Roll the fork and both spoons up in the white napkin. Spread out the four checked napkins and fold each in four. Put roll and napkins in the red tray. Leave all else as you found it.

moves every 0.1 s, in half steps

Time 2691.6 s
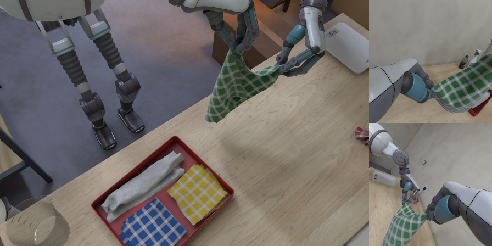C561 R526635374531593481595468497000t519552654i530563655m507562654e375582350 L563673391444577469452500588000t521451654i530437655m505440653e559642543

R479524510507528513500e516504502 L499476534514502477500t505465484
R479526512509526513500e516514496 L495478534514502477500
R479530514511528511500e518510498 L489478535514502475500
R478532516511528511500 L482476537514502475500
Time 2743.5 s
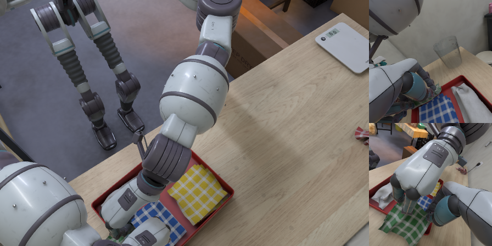C561 R475711279491599492572513568000t521547654i530563655m505559653e382644334 L459711296491599491572512568000t519449653i533436655m503439655e521653423

R517516516 L517518516
R503506506
hold
hold
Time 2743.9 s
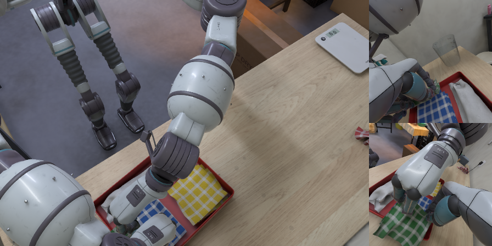C561 R477713281490599491572514568000t521547654i530563655m505559653e382645334 L461713298490599490572514568000t519449653i533436655m503439655e523655426

hold
hold
hold
R502500502
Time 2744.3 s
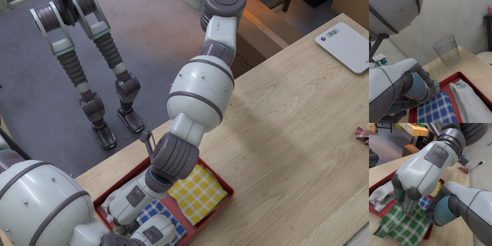C561 R478713281490599491572514568000t521547654i530563655m505559653e382645334 L461713298490599491572514568000t519449653i533436655m503439655e523655425

hold
hold
hold
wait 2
R506506505498500502500 L505506507498500502500
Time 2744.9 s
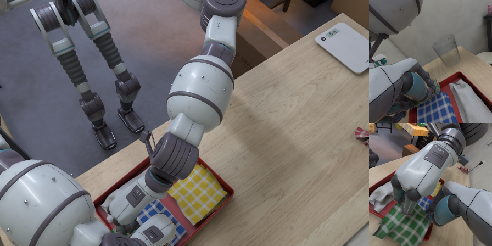C561 R478713281490599491572514568000t521547654i530563655m505559653e382645334 L461713298490599491572514568000t519449653i533436655m503439655e523655425

R511512509496500504500 L511512511496500504500
R519518516493500505500 L518520518495500506500
R520520520493500507500 L522520518493500507500
R522522522493500507500e516494503 L522524522493500507500
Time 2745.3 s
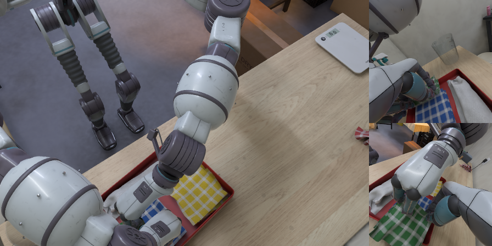C561 R480716283487598488572518567000t521547654i530563655m505559653e384645335 L464716300487598488572518568000t519449653i533436655m503439655e527660430

R524522522493500507500e518492506 L522524522493500507500
R522520522493500507500 L524520522493500507500
R522520522493500505500 L524520522493500507500
R524520522493500505500 L524520522493500507500
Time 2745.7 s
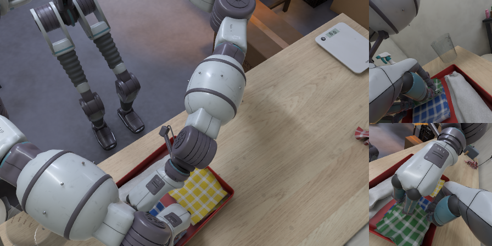C561 R485721289481597482570526566000t521548654i530563655m505559653e388644336 L469721305481597482570526566000t519449653i533436655m503439655e532667438

R526520523493500507500 L524522524495500508500e519528532
R526518525493500505500 L524520522495500508500e519524534
R522516522493500505500 L524518522493500505500
R518514518495500506500 L518516520496500504500
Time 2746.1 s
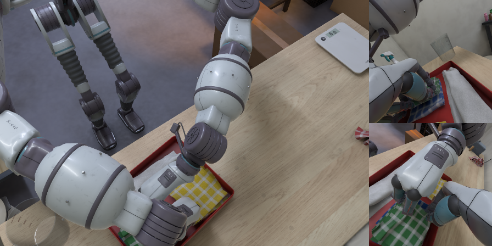C561 R490725292477595478569531565000t521548654i530563655m505559653e392645337 L473724309477595479569531565000t519449653i533436655m503439655e536673445

R515508513 L515510513498500504500
R507504507 L507504507
hold
hold
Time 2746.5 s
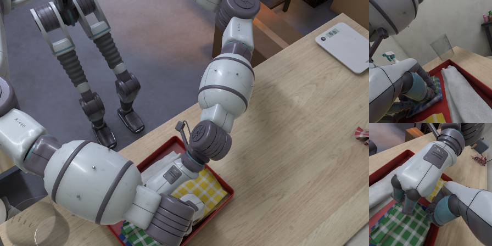C561 R492726295475594477569534564000t521548654i530563655m505559653e394645338 L476726312475594477568534565000t519449653i533436655m503439655e537675447

hold
hold
Rt504535484i498476488 Lt506466484i496521490m504511494
Rt503525489i499485493m501498497 Lt505476490i497513494m503505496
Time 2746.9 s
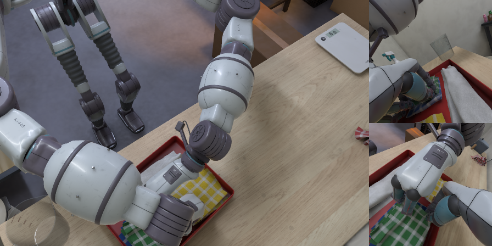C561 R492726295475594477569534564000t521548654i530563655m505560653e394645338 L476726312475594477568534565000t519449653i532436655m505439655e537675447

Rt501506496i499504499m500510500 Lt503497497i498497499m501492499
Rt500491500i499508499m500514501 Lt503512500i499486501m499488498
Rt499488501i498515500m500517502 Lt502515500i498487500m500486499
Rt500487502i499514500m500511502 Lt501515501i499490500
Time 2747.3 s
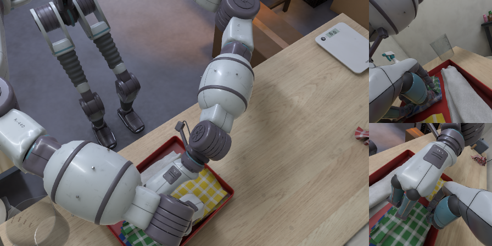C561 R492726295475594477569534564004t521546652i530569654m506571653e394645338 L476726312475594477568534565006t521454652i530427655m505428654e537675447

Rt500494500i500507500m500504500 Lt500506500i500497499m500496500
Rt500499500 Lt500501500
Ri500498500 Li500501500
hold
R502500502i500499500m500500501
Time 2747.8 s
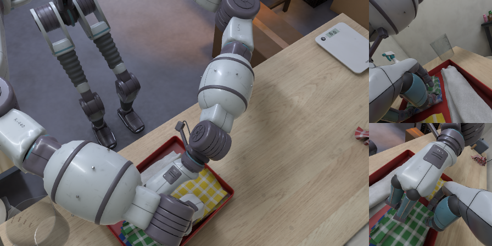C561 R492726295475594477569534564020t521537653i530578655m506578654e394645338 L476726312475594477568534565021t521463653i530422654m505421654e537675447

L502500502
hold
hold
hold
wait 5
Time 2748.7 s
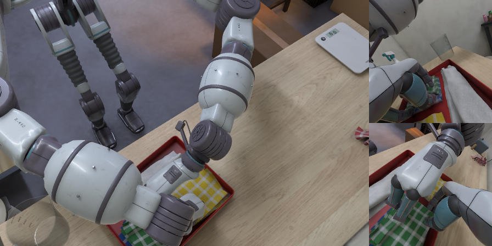C561 R492726295475594477569534564020t521537653i530578655m506578655e394645338 L476726312475594477568534565021t521463653i530422655m505421654e538675448

R505498507 L507498507
R513496513 L515496513
R518492518e510488505 L520492518
R520488520 L518490518
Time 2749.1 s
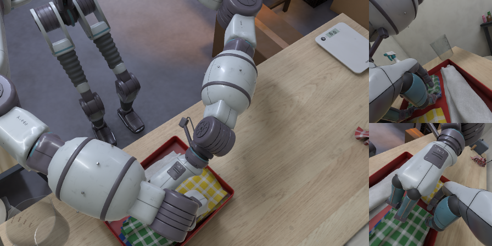C561 R494726297475594477569534564020t521538653i530578655m506578655e396644338 L478725314475594477568534565021t521463653i530422655m505421654e539675450

R518486518502500498500 L517486516502500496500
R513488513504500496500 L515484513505500494500
R508482505505500494500 L507478507505500494500
R502476502505500492500 L504478502507500495500
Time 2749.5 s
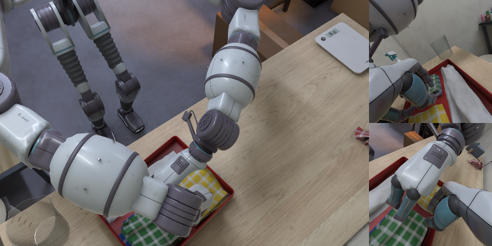C561 R498722300478595479570530565020t521538653i530578655m506578655e396643338 L482721317478595479569530566021t521463653i530422654m505421654e542671452

R500472502507500493500 L500472500507500495500e503462488
R500470502507500495500 L500468500507500495500e503460488
R502470500507500495500 L500466500507502495500e501462488
R500470500507500495500 L500470500507500495500
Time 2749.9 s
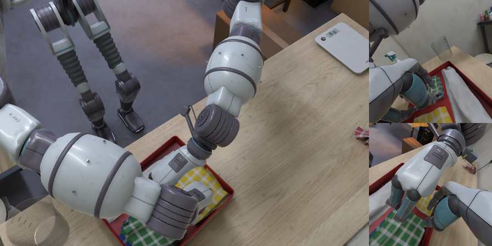C561 R498715301483597484571524567020t521538653i530578655m506578655e394642338 L482715318482597484571524567021t521463653i530422654m505421654e542664450

R498476498505500494500 L500474500505500494500
R498480498502500496500 L498480500
R500490500502500498500 L498490500502500498500
R502496500
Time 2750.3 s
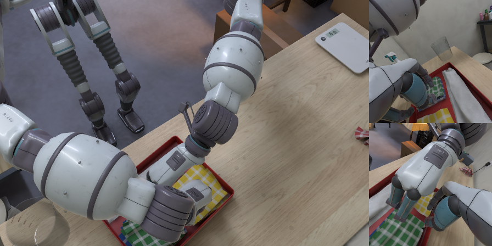C561 R498712301485598486571521567020t521538653i530578655m506578655e392641337 L482712318484598486571521567021t521463653i530422654m505421654e542660449

hold
hold
hold
hold
R500484498502502500500t500497500i500503500m500503500e506488501 L519482512500494498500i500499500m500499500
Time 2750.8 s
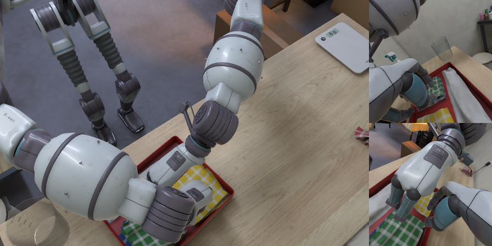C561 R498712301485598486571521567020t521538653i530578655m506578655e393641337 L482712318485598486571521567021t521463653i530422654m505421654e542659449

R502466496506506499500e506482501 L538462526502486496500
R504446496510510499500e508480503 L557444539504480496500
R504442498512512499500e508484503 L566440546506476497500
R502442496514514499500e508484503 L576444549504474496500
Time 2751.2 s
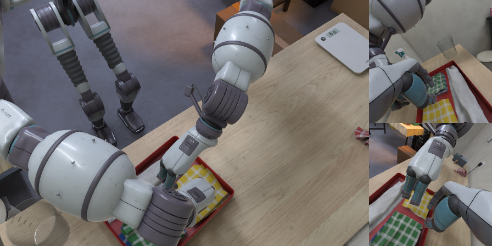C561 R499702300485599493575516564026t521535653i530581655m506581655e394637338 L493702325489599487562517577022t521463653i530421655m505421654e549649458

R503450494514516499500 L576454547504474496500
R505458494514516499500 L574474545504474498500e528462565
R504468498514516499500 L572488543504476498500e523472556
R504474502516518502500 L575498539504478498500e519480552
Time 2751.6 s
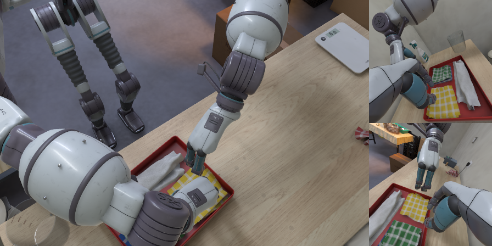C561 R499693300486599505582509556026t521535653i530581655m506581655e395635338 L509696334493599488546514587022t521463653i530421655m505421654e555641472

R503474506516520502500 L575498535504480498500e516486548
R505476511516522502500 L577500533504480498500e514488545
R505476513516524502500 L579500534502480498500e513488549
R505480515518526502500 L579500532502480498500
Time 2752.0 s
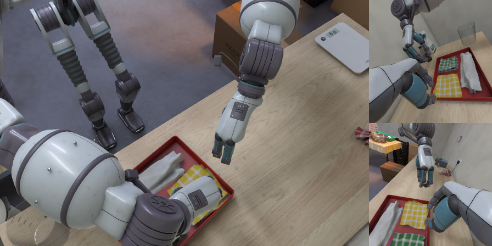C561 R500688303486597519590504543026t521535653i530581655m506581655e393635338 L525696341496599489533511594022t521463653i530421655m505421654e559639483

R506478517518528502500 L582498528502480498500
R506484519518528502500 L582502526502480500500
R508484521518528502500 L584502526502480500500e507494533
R506486521520530502500 L588502526502482498500e505488529
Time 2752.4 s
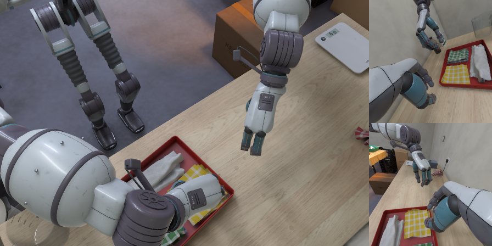C561 R502684307490594534597502524026t521535653i530581655m506581655e387635336 L543696347497599490519510598022t521463653i530421655m505421654e560638491

R506486525520530502500 L586498524502482498500
R506488523518530502500e459494492 L586498522502482498500
R506490525518528500500e459492492 L582500522502482498500
R506492523518528498500 L582500522502482498500
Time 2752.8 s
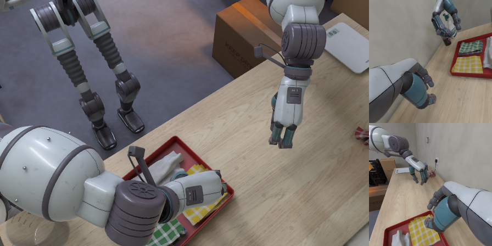C561 R504681313498588547600501503026t521535653i530581655m506581655e380633334 L561696352499600492506509599022t521463653i530421655m505421654e561637496

R506492525518528498500 L582500522502482500500
R504496522516528498500 L582502524502482500500e503498512
R504498524516526496500 L580502524502482500500e501492512
R502500524517526494500 L582504524504482498500
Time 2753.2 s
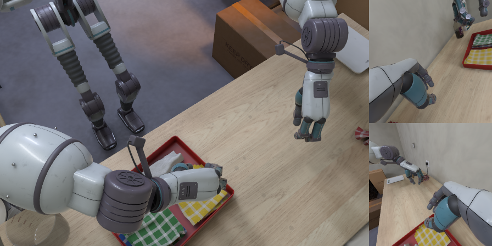C561 R506680318509581557599500483026t521535653i530581655m506581655e371634333 L578696357499600493493507600022t521463653i530421655m505421654e562637499

R504496526517528492500 L584508522502482498500
R503506530519530492500 L588526524504480500500
R505502531519530490500 L592528525504480500500
R503500532519530490500 L594530523502480500500e501508490
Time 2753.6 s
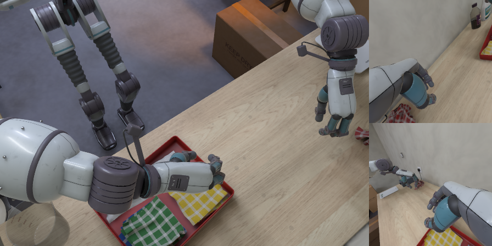C561 R507679324527573563593498463026t521535653i530581655m506581655e360635332 L597699362500600496479504598022t521463653i530421655m505421654e562639499

R503502534519532490500e452492499 L594536523502480498500e499508488
R503502534519532488500e458484502 L592536523502480498500e497510486
R505498535517530486500 L590538523502482498500
R503504536517530488500 L586542522504482498500
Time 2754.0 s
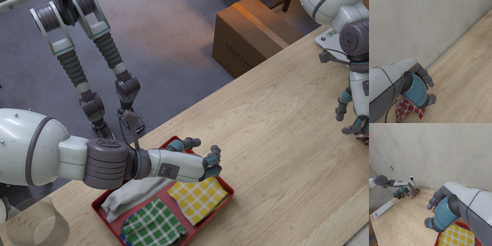C561 R509679332547561564582497442026t521535653i530581655m506581655e351632332 L616707366500600497466503594022t521463653i530421655m505421654e561642495

R505504535517528488500 L584544520504482498500
R505502533517526490500 L577540515502484498500
R503504530515524491500 L571540517502486498500
R503500528513522491500 L563536514502488498500
